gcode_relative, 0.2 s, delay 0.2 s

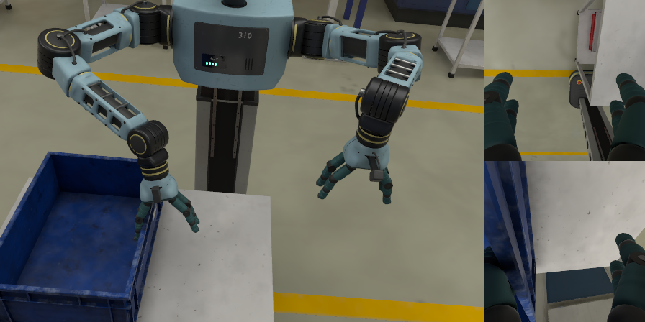R 548 -112 120, 31 21 -93, -14 97 18, 112, tips 19 -67 131, 19 66 131, -19 66 131, -19 -68 130. L 569 279 308, 0 0 -100, 0 -100 0, 112, tips 19 66 131, 19 -66 131, -19 -66 131, -19 66 131. Camera 1245 12 948, -75 3 -66, -3 100 8

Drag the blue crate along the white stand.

T1 G91 G1 X-0.6 Y37.3 Z0.0
T2 G91 G1 X0.0 Y1.0 Z-0.2
